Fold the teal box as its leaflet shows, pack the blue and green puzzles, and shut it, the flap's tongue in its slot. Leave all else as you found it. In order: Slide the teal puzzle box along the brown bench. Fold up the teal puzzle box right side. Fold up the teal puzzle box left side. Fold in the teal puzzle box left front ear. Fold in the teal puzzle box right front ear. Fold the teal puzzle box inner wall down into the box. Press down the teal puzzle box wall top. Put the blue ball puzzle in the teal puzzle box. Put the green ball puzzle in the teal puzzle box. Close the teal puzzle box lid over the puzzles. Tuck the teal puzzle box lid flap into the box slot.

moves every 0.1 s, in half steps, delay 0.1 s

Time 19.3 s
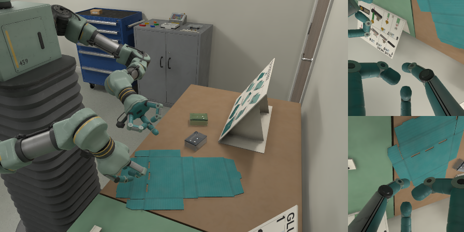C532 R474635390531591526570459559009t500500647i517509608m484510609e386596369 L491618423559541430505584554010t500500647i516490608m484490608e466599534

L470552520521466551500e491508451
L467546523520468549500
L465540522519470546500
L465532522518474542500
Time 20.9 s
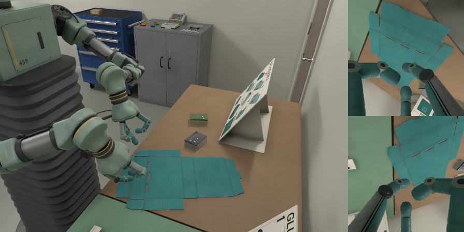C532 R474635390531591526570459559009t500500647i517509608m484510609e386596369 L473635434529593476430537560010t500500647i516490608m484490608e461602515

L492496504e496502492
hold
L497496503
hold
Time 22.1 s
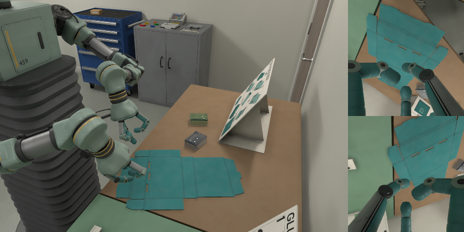C532 R474635390531591526570459559009t500500647i517509608m484510609e386596369 L471635435527594478428535560010t500500647i516490608m484490608e461602514

hold
hold
R527530507500504500500 L525522494498504499500
R558566510503508499500 L553546486495506496500
R581596516503512497500 L576570479494508494500
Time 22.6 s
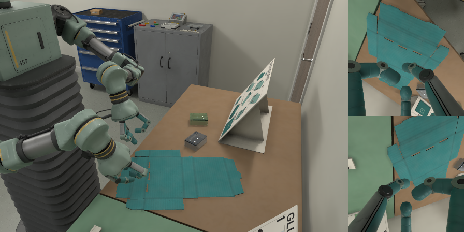C532 R476637390532591526570459558009t500500647i517509608m484510609e387596369 L473636434527594477428535561010t500500647i516490608m484490608e460602514

R587606516503512497500 L587576478492508491500
R575614514501512496500 L587578478492510491500
R555614512 L585578479492510491500
R531592508499506497500 L569586483492508491500
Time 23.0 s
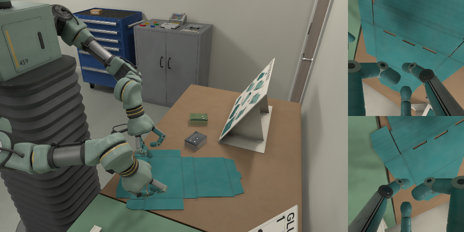C532 R490655392534590527573457553009t500500647i517509608m484510609e398601381 L487649430528592473432539563010t500500647i516490608m484490608e457607514

R513560506 L551592487494506492500
R501536503 L527576494
R497522503 L511554499
R495516503 L504534501
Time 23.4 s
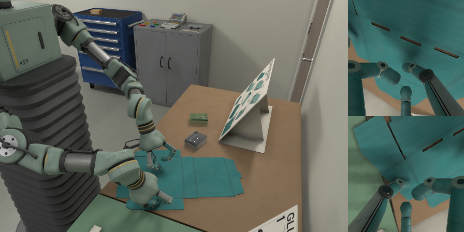C532 R493665392535590526574456552010t500501646i517509608m484510609e402604388 L495662427530590470436543564010t500500647i516490608m484490608e454610512

R494512504t500496502 L499524504
R481508513500506500500t500494503 L489516509498506499500
R463508524500512500500t500492504 L479512518500512500500t500503502
R445506528499518502500t500491505 L469510524499516502500t500506503
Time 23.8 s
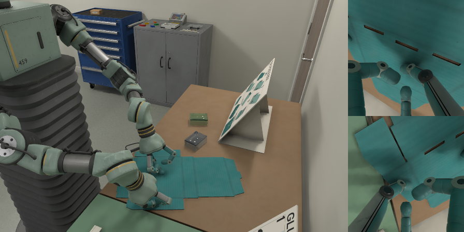C532 R492666393536590525574456551013t500505643i517509608m484510609e402605389 L495666427531590469437544564013t500495644i516490608m484490608e453612512

R434506533499520502500 L463506528501518503500
R432504535499520502500t500489506 L459504529502520501500t500509505
R432506535499518502500t500488507 L460504531502520501500
R434506535501518503500t500487507 L461504529502520501500t500511506
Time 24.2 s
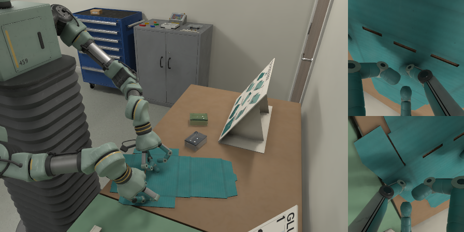C532 R484666397539590521579456543013t500506643i517509608m484510609e390611384 L491666431528590466443544569014t500493642i516490608m484490608e453614518

R436508534501518503500t500487507 L463506530501520503500t500512507
R436508534501520503500t500486508 L463506530501520503500t500513507
R436508536501520503500t500485508 L463506530501520503500t500514508
R436508536499520502500t500484508 L462508532502520501500t500515508
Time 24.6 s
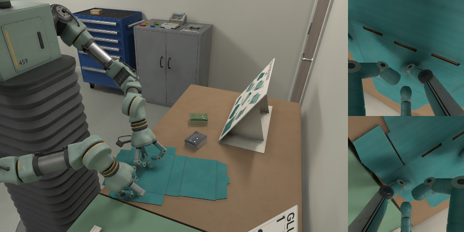C532 R474666402542589516583455533012t500504644i517509608m484510609e381616381 L484666435523590463452544576013t500495643i516490608m484490608e453616525

R436510536499518504500t500483508 L462508532502520501500t500516508e503502537
R436510536499518504500t500483508e456528507 L460510531502520501500t500517508
R438510535501518504500t500482508 L463510530501518503500t500518509
R453510527501514503500t500481508 L474510523501514503500t500519509
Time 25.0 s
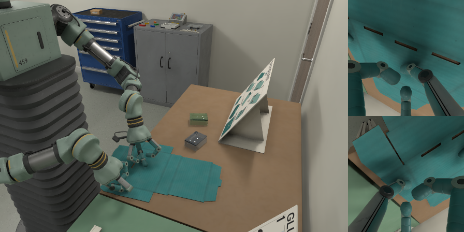C532 R466665407543589512586455526012t500504645i517509608m484510609e373619380 L479666438520589460460545580012t500496644i516490608m484490608e454616531

Rt500480509 Lt500519509
Lt500520509
R491512503t500480509 Lt500520509
L496512507504500501500t500521509
